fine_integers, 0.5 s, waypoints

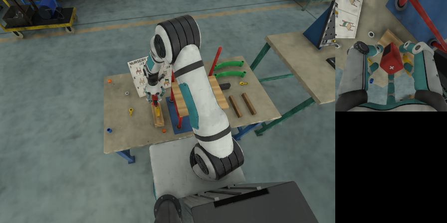R 566 142 210, 0 -1 -100, -97 23 0, 69, tips 0 -42 147, 41 -13 146, 25 35 146, -25 34 146, -40 -13 146. Base. Head -12 62. Camera 6 174 1033, 46 -10 -88, -21 -98 0
56616,14193,20961,19406,-24643,40,6859,0,-4217,14672,4064,-1310,14642,2484,3457,14639,-2473,3412,14607,-4039,-1309,14629,0,0,0,-2105,10817

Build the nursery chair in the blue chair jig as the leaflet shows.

56622,14081,14506,19572,-24560,-54,5857,0,-3852,14669,3765,-1191,14639,2357,3158,14636,-2362,3249,14605,-3727,-1189,14626,-8,-12,0,-2084,10816
